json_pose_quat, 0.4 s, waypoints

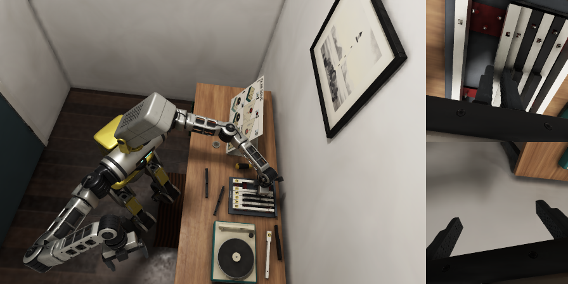R 357 -343 315, 40 -15 -91, 53 85 9, 110. L 592 311 56, 0 0 -100, 55 -83 0, 12. Base. Camera 581 -343 1404, -23 47 -85, 80 59 11
{"right": {"position": [0.357, -0.343, 0.315], "rotation": [0.217, 0.278, 0.936, -0.018], "gripper": 0.110}, "left": {"position": [0.592, 0.311, 0.056], "rotation": [0.000, 0.958, 0.288, 0.002], "gripper": 0.012}, "base": [0.000, 0.000, 0.000]}

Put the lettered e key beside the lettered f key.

{"right": {"position": [0.358, -0.342, 0.315], "rotation": [0.216, 0.278, 0.936, -0.019]}}
